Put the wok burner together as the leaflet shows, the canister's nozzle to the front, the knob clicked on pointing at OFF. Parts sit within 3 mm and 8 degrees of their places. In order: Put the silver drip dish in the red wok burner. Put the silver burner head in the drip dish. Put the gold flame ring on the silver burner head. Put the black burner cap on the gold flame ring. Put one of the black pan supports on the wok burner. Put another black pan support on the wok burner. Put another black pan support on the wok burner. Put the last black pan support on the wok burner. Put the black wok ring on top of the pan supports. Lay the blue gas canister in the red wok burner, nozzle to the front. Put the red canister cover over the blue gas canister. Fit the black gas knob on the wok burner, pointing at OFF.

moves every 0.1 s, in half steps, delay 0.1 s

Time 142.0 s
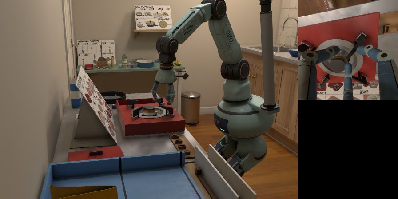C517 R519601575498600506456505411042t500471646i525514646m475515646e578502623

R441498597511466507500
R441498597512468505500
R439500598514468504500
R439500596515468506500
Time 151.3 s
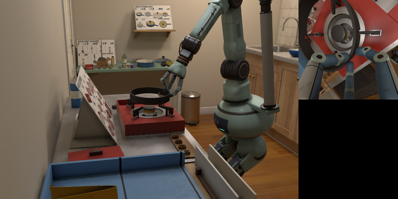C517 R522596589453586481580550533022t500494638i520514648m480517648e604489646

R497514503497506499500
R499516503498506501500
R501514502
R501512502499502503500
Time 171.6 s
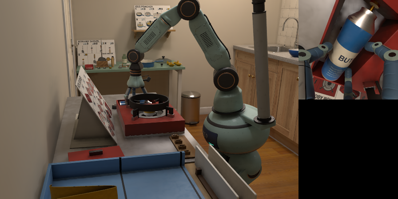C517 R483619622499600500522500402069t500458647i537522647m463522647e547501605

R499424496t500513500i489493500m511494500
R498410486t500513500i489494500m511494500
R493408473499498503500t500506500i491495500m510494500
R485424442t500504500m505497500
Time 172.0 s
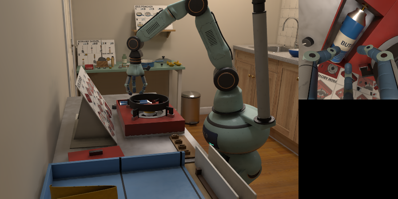C517 R483602620498600500522501402038t500475647i524514647m475514647e555496603

R478448413497496503500t500505498i495497498m505497498
R472472395497496503500t500512495i488493494m512493494
R470488390497498505500t500501500i500499500m501500500
R472496387497498505500t500496502i503502502
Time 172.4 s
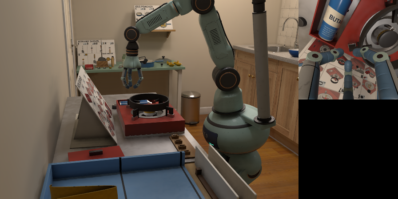C517 R478592600495600499524500403018t500483644i514509644m485509644e560494599

R472500387497496503500m495503503
R472504387497496503500
R470504388497498505500
R472502389497498505500
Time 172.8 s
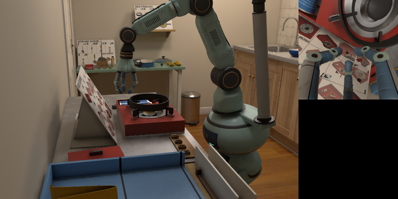C517 R472592576492600498526500403029t500477647i519512647m481511647e556496594

R472502387497496505500
R472502387497496505500
R472502387497498505500
R472502389497498505500
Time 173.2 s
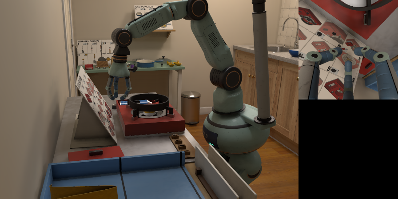C517 R467592554489599497528500404029t500477647i519512647m481511647e549501586

R472502387497498505500
R470502388496496506500
R470504390
R473510391497498505500
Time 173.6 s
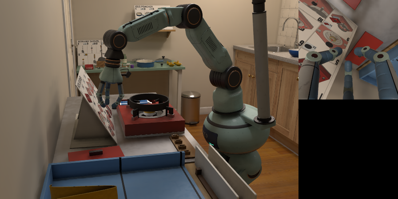C517 R461592529486599496530500404029t500477647i519512647m481511647e541510575

R473522393498496507500
R474544401498496507500
R476566415497498505500
R485578440497498505500
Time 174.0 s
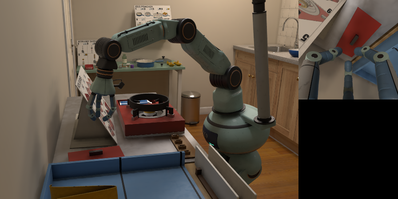C517 R455599503483598495532501405029t500477647i519512647m481511647e534524562

R490580463497496505500
R494566481
R498544492
R499522498
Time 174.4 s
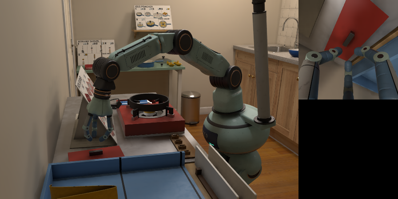C517 R453614496481598494533500406029t500477647i519512647m481511647e530535555

hold
hold
hold
hold
R499514503500502500500
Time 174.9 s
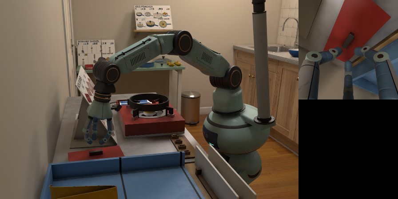C517 R453615496481598493533500406029t500477647i519512647m481511647e530535554

R500530506
R500542506500502500500
R499544504
R501540502
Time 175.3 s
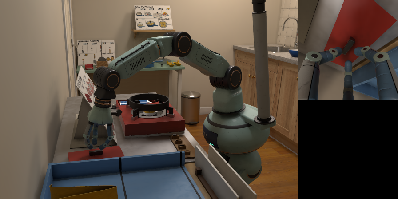C517 R453622497480598494532500405029t500477647i519512647m481511647e529537554

R500532500
R500518500
hold
hold
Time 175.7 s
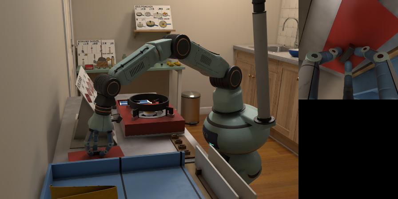C517 R453628497480598494532500405029t500477647i519511646m481511647e528539554

Rt500506500i496497500m505497500
hold
Rt500506500m505497500
Ri496497500m505497500
Rt500501499i496497500m500499499
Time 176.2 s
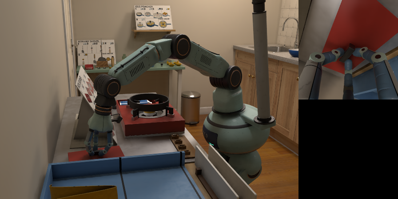C517 R453628497480598494532500405020t500482647i516510647m485509647e528539554

Ri495497500
Ri495496499
Ri495496499
Ri495496499
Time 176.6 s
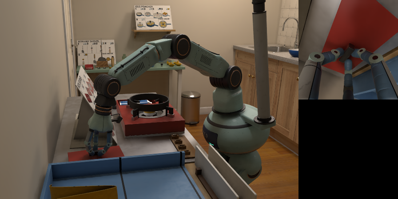C517 R453628497480598494532500405018t500481647i512508647m485509646e528539554

Ri495496499
Ri495495499
Ri494495499
Ri494495499
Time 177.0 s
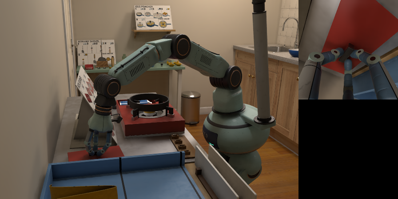C517 R453628497480598494532500405016t500480647i509507648m485509646e528539554

Rt500509496i489492493m509495496
Rt500517491i481486484m519490489
R500492500t500523487i476483477m524486483
R500476500t500523488i480483481m518488487
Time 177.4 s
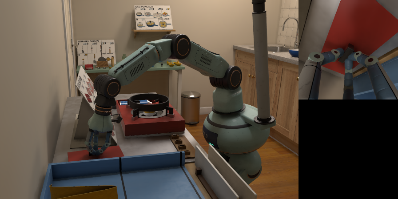C517 R453628497480598494532500405008t500482646i502506645m491506643e528539554

R506454504i482483483m518488487
R518430509
R533412517500502500500
R543404524
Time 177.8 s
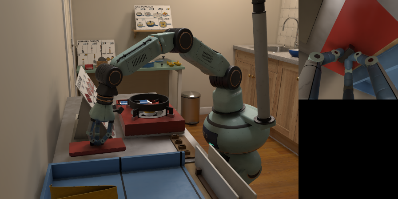C517 R455616498480598493532500405007t500482646i502506645m491506643e530533556

R551400528500502500500
R554398529
R557402532502502499500
R563410538i483482484
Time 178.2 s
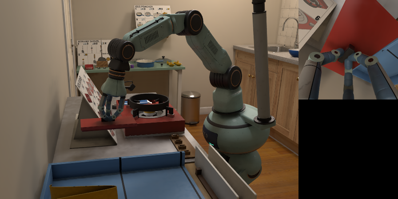C517 R466594504479598493531500405007t500482646i502506645m491506643e541516564

R571428549501502497500
R579450561
R581472573499502498500
R580488583
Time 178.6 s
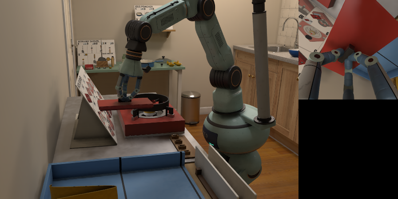C517 R482581516479598494529500404007t500482646i502506645m491506643e554501575

R574496592502502499500i484482484
R565500597502504499500
R556500602
R547500607501502497500
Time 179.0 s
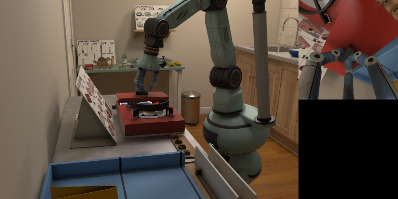C517 R497580537479598494527500404007t500482646i502506645m491506643e571492591

R538498610t500523488i485481485
R526498611501502497500
R514500613
R504500616502502499500
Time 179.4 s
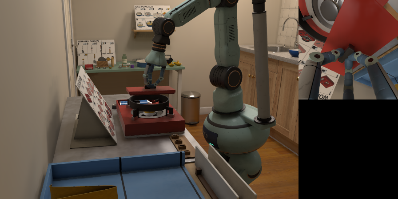C517 R504580561480598493526499404007t500482646i502506645m492506643e586488602

R492500618502504499500
R481500616
R472500614504502499500
R465500612
